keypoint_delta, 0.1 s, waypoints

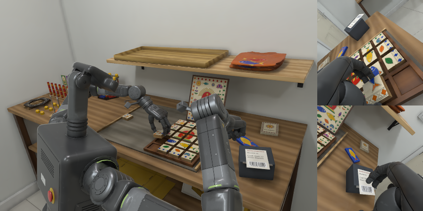R 181 440 665, 11 99 13, 65 -17 74, 54, tips 15 12 124, 24 81 126, 6 82 125, -10 40 66, -22 39 59. L -42 586 1019, 11 99 -7, -81 13 57, 43, tips 15 -17 124, 24 -75 125, 6 -75 125, -10 -43 56, -22 -42 51. Base. Camera 1450, -3 40 92, 100 9 0

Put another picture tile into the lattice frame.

R499500500503499504498500497t500500500i500500500m500499500r500500500l501499500 L502503497512498491488501507t501489498i500506498m500506498r501500500l500500500 B501500500
